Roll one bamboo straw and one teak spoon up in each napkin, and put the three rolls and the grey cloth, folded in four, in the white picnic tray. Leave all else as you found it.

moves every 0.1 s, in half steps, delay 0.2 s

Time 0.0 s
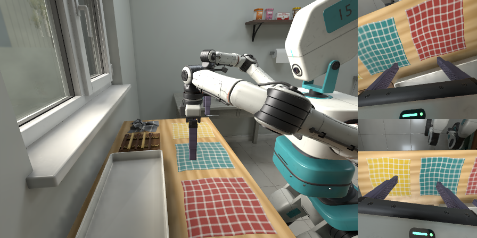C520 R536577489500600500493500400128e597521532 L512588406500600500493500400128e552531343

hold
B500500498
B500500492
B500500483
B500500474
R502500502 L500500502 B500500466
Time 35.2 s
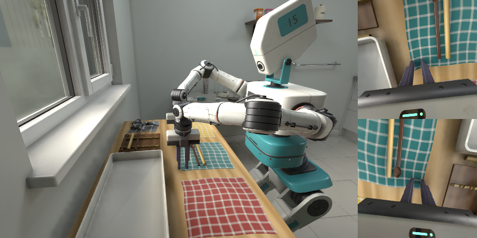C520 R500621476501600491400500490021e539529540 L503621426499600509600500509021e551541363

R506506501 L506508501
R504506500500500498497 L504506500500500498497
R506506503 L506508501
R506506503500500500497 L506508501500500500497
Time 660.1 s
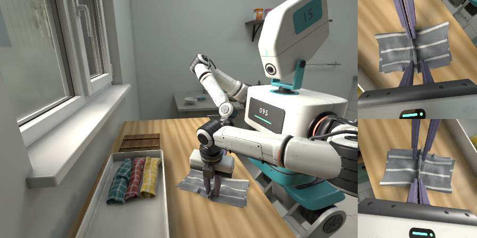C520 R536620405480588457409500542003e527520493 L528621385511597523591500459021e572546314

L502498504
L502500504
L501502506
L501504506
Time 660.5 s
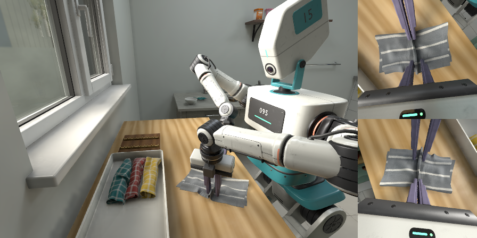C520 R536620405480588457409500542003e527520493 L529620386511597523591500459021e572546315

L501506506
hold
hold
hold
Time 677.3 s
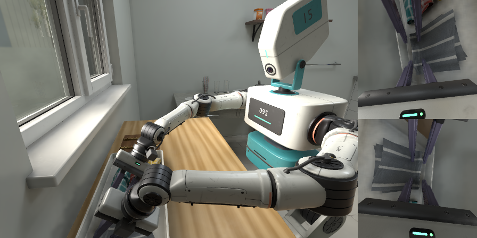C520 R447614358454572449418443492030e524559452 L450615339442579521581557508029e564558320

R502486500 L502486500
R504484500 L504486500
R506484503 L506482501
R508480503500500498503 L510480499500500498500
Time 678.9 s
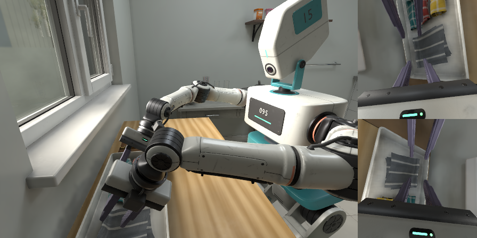C520 R456596361459576449415448492040e522546460 L459598338448583521585551508039e568548317

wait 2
R503494516500500498500 L506498503500500498503
R507488533502500498504 L514494505498500496505
R508484545502500496500 L517490508498498496500
R511486551503502494507 L519490508498498496508
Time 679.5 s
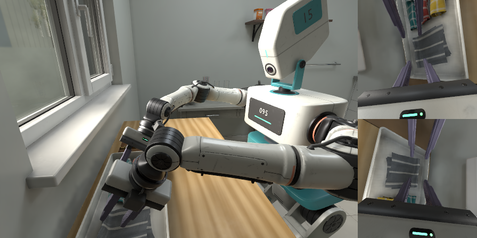C520 R456597361459576449415449492040e521545461 L459598338448583521585551508039e568548317

R511484557505502494500 L521490508499500494500
R510484561505502494507 L523488510499500494503
R510484563505502494500e501472556 L525488512501498494500
R510488563505502494503 L527488513499498494503
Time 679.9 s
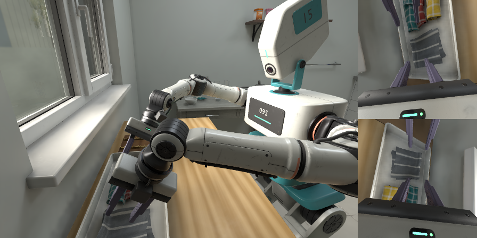C520 R458593372461578451413451492047e519540473 L463596339451585520587548508047e570546316

R510492565505502494500 L527486511499500492500
R508494571507502495503 L525488510499500492503
R507496579509502493500 L523488512499500494500
R507496581507502493500 L523490510499500494500
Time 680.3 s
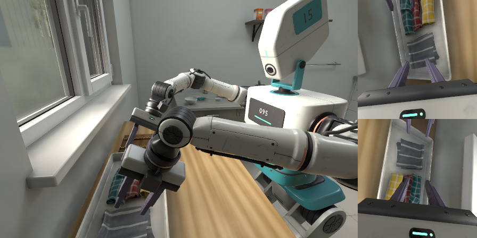C520 R460590388463581454411455492053e519535486 L469592342456588519590544509053e572543315

R507496579507502493500 L521490508499500494500
R505496573507502495504 L517490508500498496504
R505498559507502495500 L515492507500498496500
R504500545 L512496505
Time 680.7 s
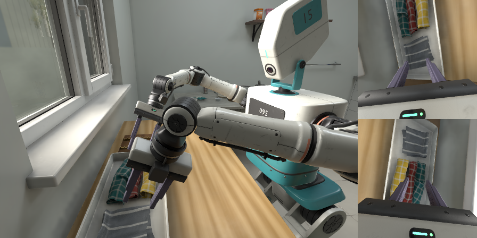C520 R462589405466585459409460492056e520533499 L474590345460590517591540508056e574541315

R502500524 L506498505e500490502
R499498508502500498500
R500500500
L500502498500500498500
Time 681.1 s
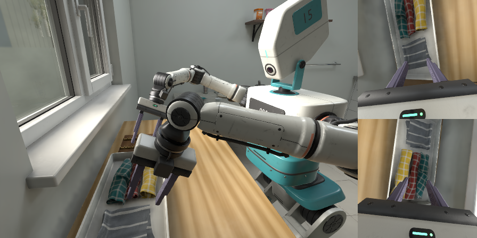C520 R463588415468587462408462491060e522533506 L477589346461591517592538509060e575539314

hold
hold
R513496511502500500504 L512498505498502498504
R526494524506498499511 L525496510496504496510
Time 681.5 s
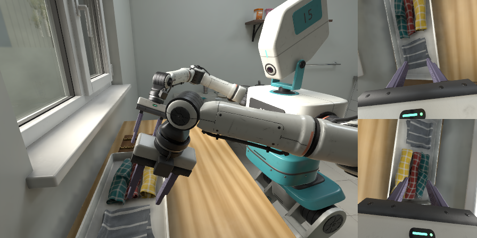C520 R463588415469587463408463491060e522533506 L477589346462591517592537509060e574539315

R533492533508496497500 L535492515494506495500
R539492536509494495518e516482524 L539492516495508493518
R544490540511494495500 L545490518495508493500
R548490545513494495509 L548490521495508491508
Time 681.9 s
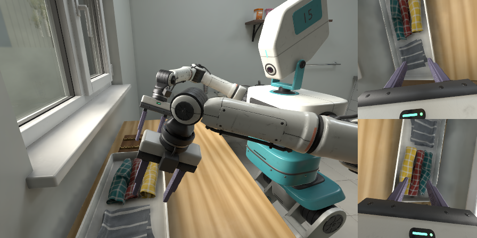C520 R467587420470589465407464488068e523531509 L482588348464592516593535505070e576538314

R552490547513492493500 L552488523493508491500
R554490549513492493509 L554490523493508491509
R556490549513492493500 L554488523495510489500
R556488551513492493508 L556488525495510489509e512480501
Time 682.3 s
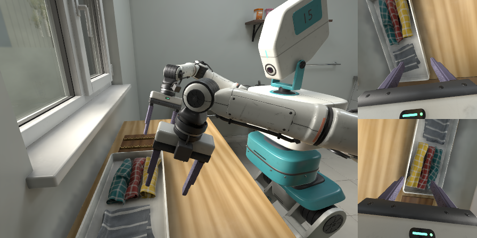C520 R478585430475593472407469481087e527528516 L492586352471595513595530498086e579535313

R554488551513490491500 L556488525495510489500
R556490551513490491508 L556488523493510489508
R554490549513490491500 L554490523495512489500
R552490547513492491507 L552490523495510489507
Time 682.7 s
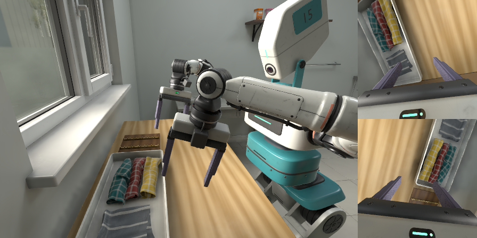C520 R489583439480596478407475473104e532526524 L503583357477597511597524491104e583532312

R548490545511492493500e522492524 L548490521495508489500
R544492542509492493506 L544492520497510492505
R541492538509492493500 L541492518497510492500
R535492531509494495503 L535492513497506492504
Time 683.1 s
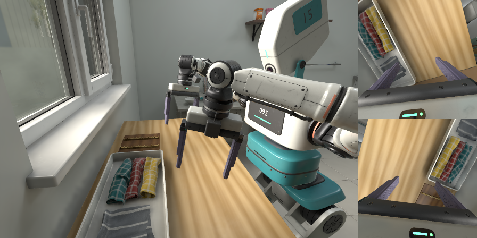C520 R500580450487598486408483465119e537525530 L515581362485599508597516483119e584529313

R528494525507494495500 L529494513499504494500
R520496520505496494500 L523496510498504496500
R513498511 L512498505
hold
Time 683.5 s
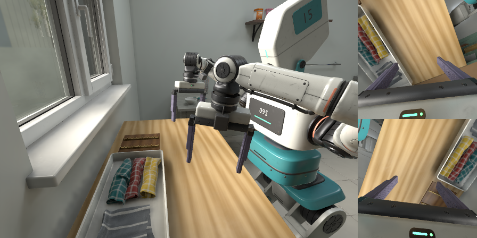C520 R509579459492599491410489458128e540526534 L524579366491599506597510476128e585528313

hold
Le504494502
hold
hold
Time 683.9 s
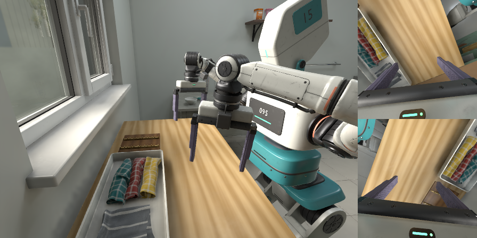C520 R511578460494599492410491457128e540526535 L526579367492600506596509475128e585528313

hold
hold
hold
hold
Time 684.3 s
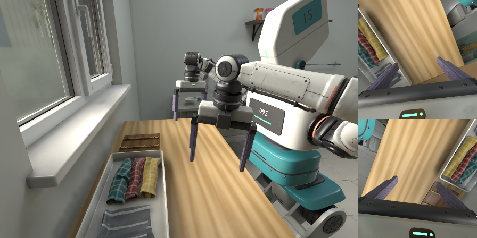C520 R511578460494599492410491458128e540526535 L526579367492600506596509475128e586527313

hold
hold
hold
hold
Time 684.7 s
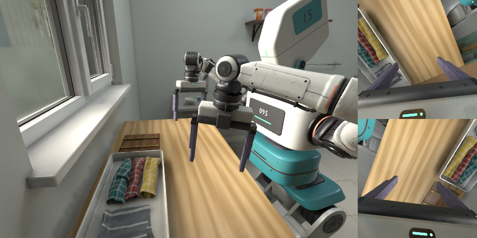C520 R511578460494599492410491458128e540526535 L525579367492600506596509475128e585527313

hold
hold
hold
hold
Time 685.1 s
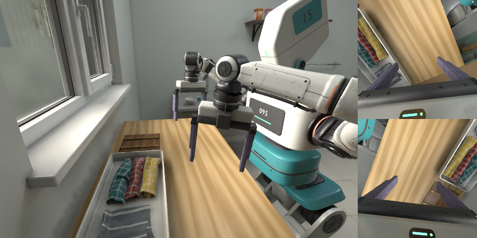C520 R511578460494599492410491458128e540526535 L525579367492600506596509475128e585527313

done
